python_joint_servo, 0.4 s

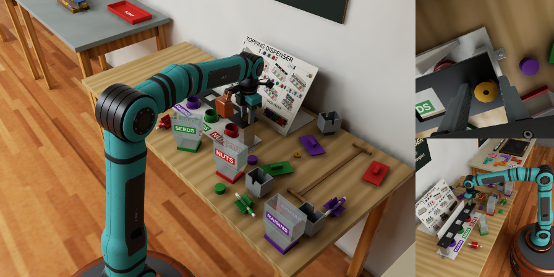R joints -17 8 99 0 73 -158, 698 198 139, 0 0 -100, -8 -100 0, 37. Base. Camera -52 -683 1000, 41 65 -64, 82 -56 -4
arm.servo_j([-0.303, 0.137, 1.731, -0.005, 1.267, -2.758])
arm.gripper.move(0.037)
base.move(0.000, 0.000, 0.000)

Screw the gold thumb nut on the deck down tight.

arm.servo_j([-0.304, 0.139, 1.728, -0.005, 1.273, -2.929])
arm.gripper.move(0.000)
